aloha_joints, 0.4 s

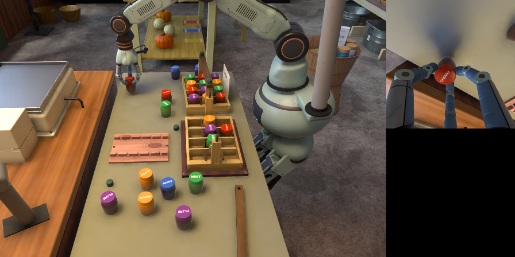R joints 7 45 68 1 59 -104, 606 -81 71, 0 0 -100, -11 99 0, 34, tips 0 -38 147, 17 8 147, -17 9 147. Torso joints 268. Base. Camera 388 1062 715, -4 -78 -63, -100 4 1
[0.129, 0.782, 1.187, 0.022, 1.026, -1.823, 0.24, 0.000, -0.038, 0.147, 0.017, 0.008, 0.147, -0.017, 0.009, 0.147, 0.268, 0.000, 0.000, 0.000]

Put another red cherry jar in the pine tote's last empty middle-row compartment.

[0.067, 0.604, 1.328, 0.010, 1.063, -1.999, 0.14, 0.000, -0.030, 0.145, 0.007, 0.006, 0.142, -0.006, 0.006, 0.143, 0.268, 0.000, 0.000, 0.000]
